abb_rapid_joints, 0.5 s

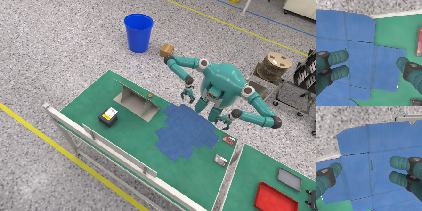R joints 88 76 -60 134 99 -79 -10, 351 -151 127, 3 20 -98, 2 98 20, 64, tips 0 -48 145, 12 34 135, -12 34 135. L joints 79 84 -53 131 101 -80 -24, 366 207 122, 3 -20 -98, 1 98 -20, 65, tips 0 48 145, 12 -35 136, -12 -35 136. Torso joints 456. Base. Camera 1404 208 1464, -50 -31 -81, -64 76 10
T_ROB_R: MoveAbsJ [88.0,75.9,-60.0,134.1,98.9,-79.1,-10.1], vmax, fine, tool0;
T_ROB_R: g_MoveTo 64.5;
T_ROB_R: Set_thumb [0.0,-47.8,145.4];
T_ROB_R: Set_index [11.5,33.7,135.3];
T_ROB_R: Set_middle [-11.5,33.8,134.8];
T_ROB_L: MoveAbsJ [78.6,83.9,-53.3,131.0,100.7,-79.5,-24.0], vmax, fine, tool0;
T_ROB_L: g_MoveTo 65.5;
T_ROB_L: Set_thumb [0.0,47.7,145.5];
T_ROB_L: Set_index [11.5,-34.7,136.2];
T_ROB_L: Set_middle [-11.5,-34.9,136.3];
Set_torso [456.0];
Set_base [0.0,0.0,0.0];

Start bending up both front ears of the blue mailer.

T_ROB_R: MoveAbsJ [84.2,82.9,-59.0,133.1,102.8,-76.7,-19.7], vmax, fine, tool0;
T_ROB_R: g_MoveTo 50.1;
T_ROB_R: Set_thumb [0.0,-35.3,131.7];
T_ROB_R: Set_index [11.5,31.7,130.3];
T_ROB_R: Set_middle [-11.5,31.8,130.8];
T_ROB_L: MoveAbsJ [80.4,80.0,-53.3,133.7,101.3,-80.2,-17.3], vmax, fine, tool0;
T_ROB_L: g_MoveTo 50.6;
T_ROB_L: Set_thumb [0.0,34.9,132.1];
T_ROB_L: Set_index [11.5,-31.7,130.2];
T_ROB_L: Set_middle [-11.5,-31.9,130.3];
